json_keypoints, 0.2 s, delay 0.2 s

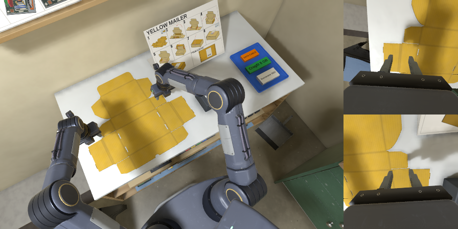R 621 -176 89, 15 8 -99, 0 -100 -8, 44. L 581 200 120, 12 -7 -99, 0 -100 7, 44. Base. Camera 119 29 1078, 36 -18 -92, -52 -86 -3
{"right": {"points": [603.4, -185.6, 207.7, 621.2, -144.1, 92.0, 621.3, -208.2, 86.9]}, "left": {"points": [566.8, 208.7, 239.3, 581.0, 168.6, 122.7, 580.9, 232.2, 118.2]}, "base": [0.0, 0.0, 0.000]}

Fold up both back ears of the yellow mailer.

{"right": {"points": [618.4, -197.6, 191.6, 637.0, -155.3, 76.3, 637.1, -219.3, 70.7]}, "left": {"points": [618.6, 174.8, 194.1, 637.3, 133.2, 78.6, 637.5, 196.8, 73.4]}}
